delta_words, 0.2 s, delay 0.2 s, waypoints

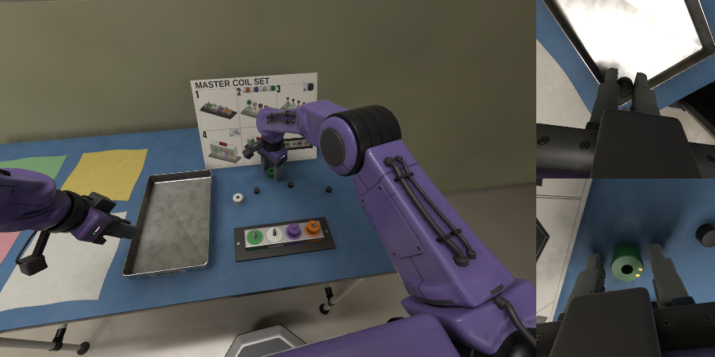R 12 584 522, 0 100 0, 68 0 -73, 51. L -317 449 228, 17 95 26, 84 0 -54, 18. Base. Head -12 50. Camera 603, 0 77 64, 100 0 0

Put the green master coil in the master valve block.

R down 3 tipaway 0 L right 0 ccw 1 close 18 B500500500
